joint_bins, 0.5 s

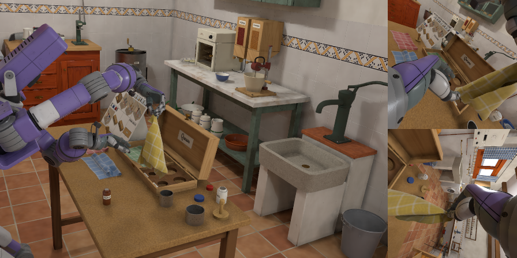R joints 146 2 -118 58 70 -112 41, 601 -163 356, -33 -75 -57, 92 -40 0, 0, tips 16 43 124, 21 53 126, 4 48 125, -13 47 122. L joints 66 -13 -64 105 -41 -115 133, 504 -115 204, 82 -34 -46, -36 -93 6, 41, tips 15 -19 124, 21 -75 125, 4 -75 125, -13 -74 122. Torso joints 412. Base. Camera -39 -1528 877, 48 80 -35, 87 -49 8

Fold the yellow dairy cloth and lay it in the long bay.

128 128 128 128 128 128 128 0 128 128 128 128 128 128 128 128 128 128 128 128 140 142 107 130 136 138 149 73 128 122 127 128 132 127 128 131 128 128 131 128 128 128 128 128
